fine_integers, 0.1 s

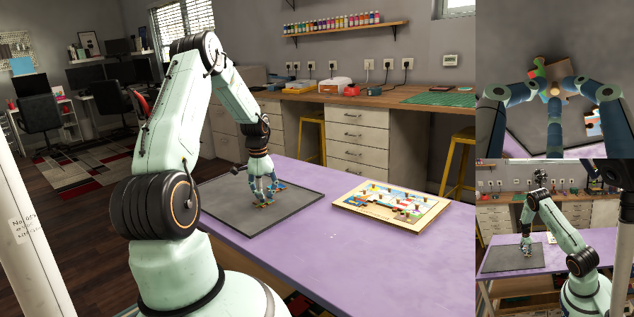R 191 -508 855, 0 0 -100, 52 -86 0, 22, tips 0 -19 147, 16 9 147, -16 10 146. Base. Camera -530 262 1379, 69 -64 -34, -71 -69 -13
19060,-50752,85472,30238,8397,18,2202,0,-1905,14653,1648,918,14678,-1649,966,14640,0,0,0

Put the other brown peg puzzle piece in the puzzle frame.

19060,-50754,85472,30229,8396,18,1980,0,-1659,14653,1404,818,14677,-1453,872,14638,-4,-2,-1
